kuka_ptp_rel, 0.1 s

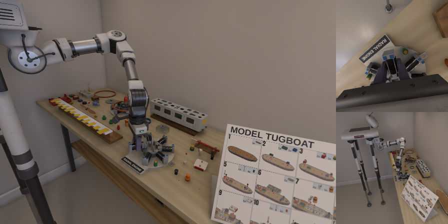R joints 9 104 117 116 88 60 -95, 451 -372 59, -1 0 -100, 44 90 0, 27. Torso joints 669. Base. Camera 40 -805 501, 75 52 -41, 60 -80 8

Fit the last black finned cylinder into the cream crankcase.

PTP_REL {A1 0.01, A2 -0.24, A3 0.18, A4 -0.43, A5 0.08, A6 -0.07, A7 0.37}
GRIP(17.8)
